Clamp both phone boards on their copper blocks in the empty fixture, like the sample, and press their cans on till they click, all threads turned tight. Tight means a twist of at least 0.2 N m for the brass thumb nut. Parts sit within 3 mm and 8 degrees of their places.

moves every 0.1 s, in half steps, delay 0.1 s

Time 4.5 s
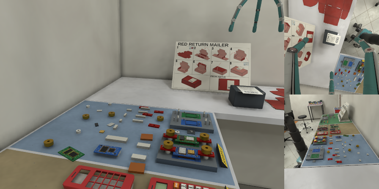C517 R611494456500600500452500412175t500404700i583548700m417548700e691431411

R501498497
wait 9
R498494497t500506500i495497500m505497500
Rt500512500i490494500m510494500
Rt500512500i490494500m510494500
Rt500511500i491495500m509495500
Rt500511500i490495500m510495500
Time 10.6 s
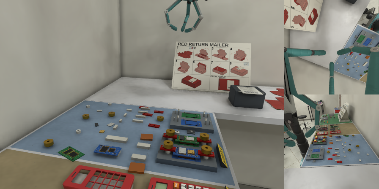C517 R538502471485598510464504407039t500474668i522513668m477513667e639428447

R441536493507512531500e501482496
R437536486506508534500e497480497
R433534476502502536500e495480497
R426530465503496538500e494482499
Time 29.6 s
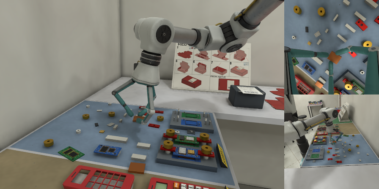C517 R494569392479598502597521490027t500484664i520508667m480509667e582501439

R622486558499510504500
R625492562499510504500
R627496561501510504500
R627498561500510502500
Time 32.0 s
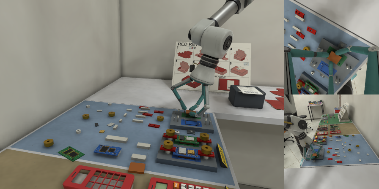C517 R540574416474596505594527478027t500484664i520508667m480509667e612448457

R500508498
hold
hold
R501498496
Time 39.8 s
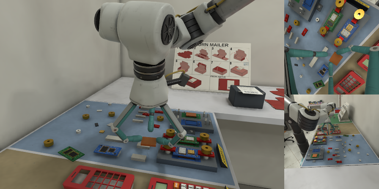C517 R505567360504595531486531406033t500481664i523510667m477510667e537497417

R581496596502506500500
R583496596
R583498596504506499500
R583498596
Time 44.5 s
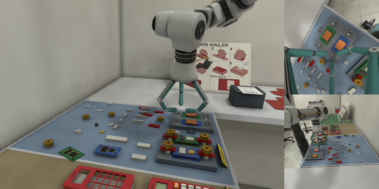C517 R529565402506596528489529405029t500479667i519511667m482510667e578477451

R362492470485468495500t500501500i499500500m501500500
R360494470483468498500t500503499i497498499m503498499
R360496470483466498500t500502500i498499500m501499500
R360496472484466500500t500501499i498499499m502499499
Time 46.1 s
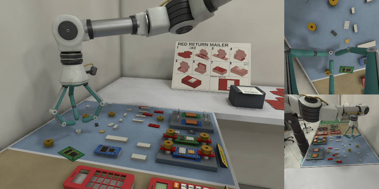C517 R449573385501600500551499414024t500481667i516509667m484509667e530485419

R500510498
R502504498
hold
hold
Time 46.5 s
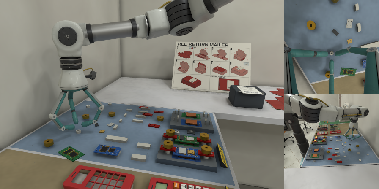C517 R448575385501600500551500414024t500481667i516509667m484509667e530486418

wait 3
R502498498
R502500498
R502506498
R502512498
R502516500
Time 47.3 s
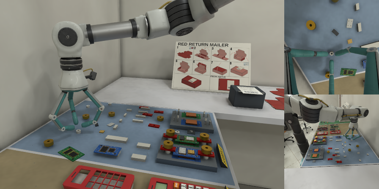C517 R448576385500600500551500414024t500481667i516509667m484509667e530486418

R502520500
R504522499
R503520497
R503514497
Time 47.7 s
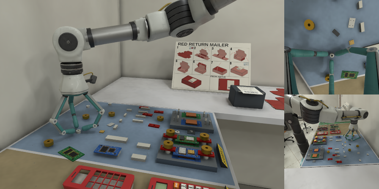C517 R448580385500600500551500414024t500481667i516509667m484509667e530488417

hold
hold
R502500498t500502501i498499500m503499500
Rt500504501i496498500m504498500
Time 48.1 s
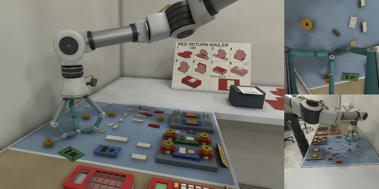C517 R448581385500600500551500414023t500482667i516509667m484509667e530488417

Rt500504501i496498500m504498500
Rt500504500i496498500m504497500
Rt500505500i496498500m504498500
Ri496498500m504498500
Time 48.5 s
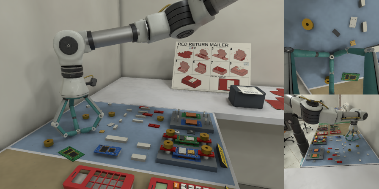C517 R448581385500600500551500414013t500487667i511506667m489506667e530488416

Rt500499501i499500500m501500500
Rt500501499i497498498m503498498
hold
R502498498
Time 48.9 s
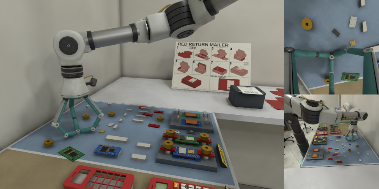C517 R448581385500600500551500414010t500488666i510506667m490506667e530488416

R503492497i498499499
R503486497
R502480498
R502474498
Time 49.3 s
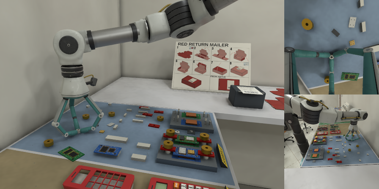C517 R448580385500600500551500414010t500488667i510505667m490506667e530488417

R502472498
R502474498
R502476498
hold
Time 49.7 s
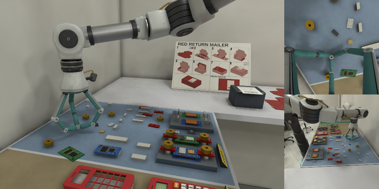C517 R448576385500600500551500414010t500488667i510505667m490506667e530487418

hold
hold
hold
R510494500500498500500
R525488501500494500500
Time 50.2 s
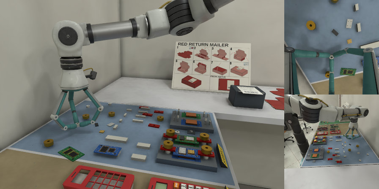C517 R448575385500600500551500414010t500488667i510505667m490506667e530486418

R554480504500488500500
R582470508500482500500
R607464510500476500500
R622464511500474500500
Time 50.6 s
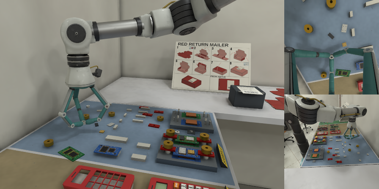C517 R457572386500600500557500418010t500488667i510505667m490506667e538485427

R630474511500472500500
R632482511500470498500e590478572
R634490511500470498500e591476565
R634494511500470498500e591474559
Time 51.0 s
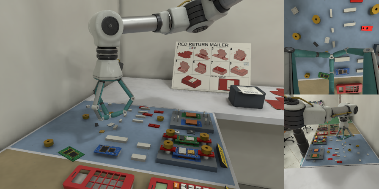C517 R475568389499600500568501427010t500488667i510505667m490506667e549483437

R634498511500470498500
R634498511500470498500
R634500512500470498500
R632500513500470498500
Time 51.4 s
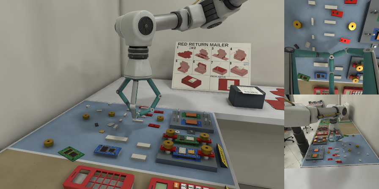C517 R497568391499600500580501440010t500488667i510505667m490506667e565479447

R634502512500470498500
R634502511500472498500
R634500511500472498500
R632500511500472500500
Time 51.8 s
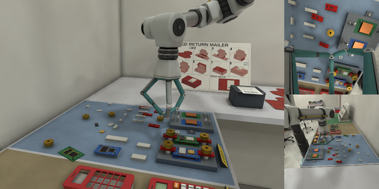C517 R522569394500600500590500456010t500488667i510505667m490506667e585471454

R625500510500472500500
R615502509500474498500
R600502508500476498500t500501500i497500499
R583502506500480498500
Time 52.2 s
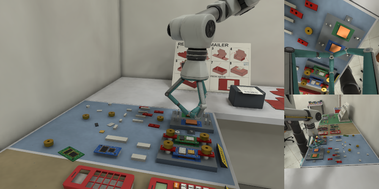C517 R540569396499600500595500469010t500488667i510505667m490506667e596464456

R558502503
R533504501
hold
R503502497500498500500
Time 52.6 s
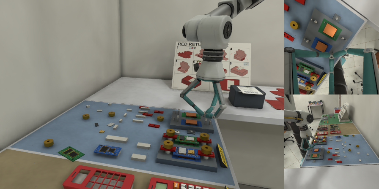C517 R551570397500600500597500478010t500488667i510506667m490505667e604459457

R502500498
hold
hold
hold
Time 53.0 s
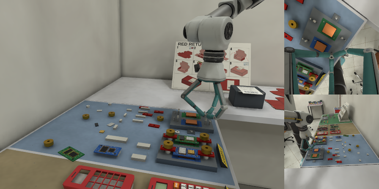C517 R552570397500600500598500478010t500488667i510506667m490505667e604459457

hold
R502500498
hold
R501504496
R501506496
R501510496
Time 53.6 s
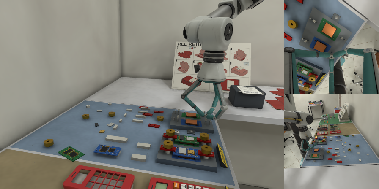C517 R552571397500600500598500478010t500488667i510506667m490505667e604459457

R502512498t500502499i499499499
R503518497
R503522497
R503526495
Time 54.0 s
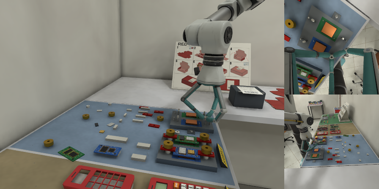C517 R552573397500600500598500478010t500488667i510506667m490506667e603460457

R502524498
R502518498
hold
hold
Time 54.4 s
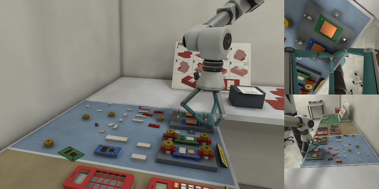C517 R552577397500600500598500478010t500488667i510506667m490506667e602462457

hold
Rt500501499m502498499
Ri499500500m501499500
Rt500499500i501500500m499500500
Rt500499500i501501500m499501500
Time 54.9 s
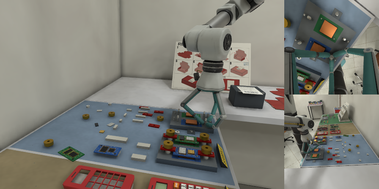C517 R552578397500600500598500478011t500488667i510506667m490505668e602463457

Rt500498500i502501500m498501500
Rt500497500i502502500m498502500
Ri502501500
hold
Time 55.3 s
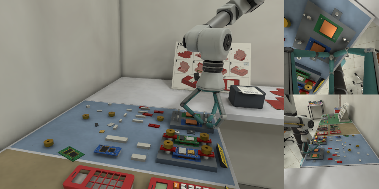C517 R552578397500600500598500478016t500485667i513507667m488507668e602463457

R502496498
R500492498
R500482498m499500500
R496464499500498500500
R487446505500492500500t500497501i503502500m497501500
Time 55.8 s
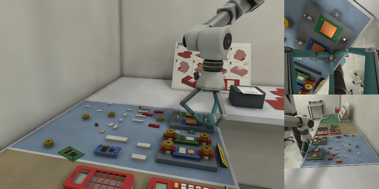C517 R552576397500600500598500478018t500485667i513508667m487508668e602462457

R460436521500476500500
R431436538500460500500
R398450556500442500500
R376466569500428500500
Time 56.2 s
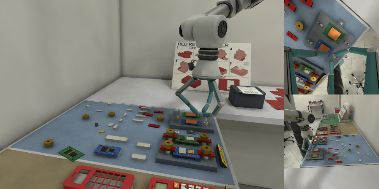C517 R544567401500600500600500493024t500482668i516509667m484509668e602458457

R365482576500420502500e451516499
R360492579500418502500e438518498
R360496579500416502500
R358496580500416502500
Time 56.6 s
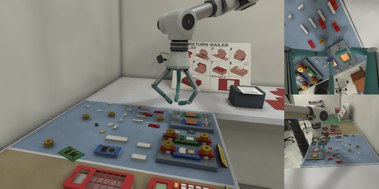C517 R525564412500600500595500531024t500482668i516509667m484509668e595461457

R358496580500416502500
R358496580500416502500
R360498579500416502500
R360498579503416503500
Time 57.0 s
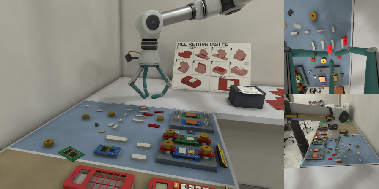C517 R501564426501600499570500571024t500482668i516509667m484509668e581466455

R360498579503416503500
R364500578503418503500
R380512568500428502500
R400530558502440502500
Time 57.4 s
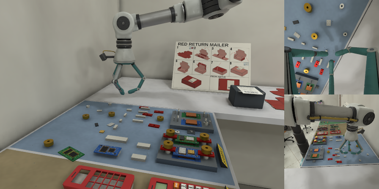C517 R475564441501600499524501597024t500482668i516509667m484509668e559471447

R431548540502456502500
R458556524503472503500
R480548513
R495532503502494502500
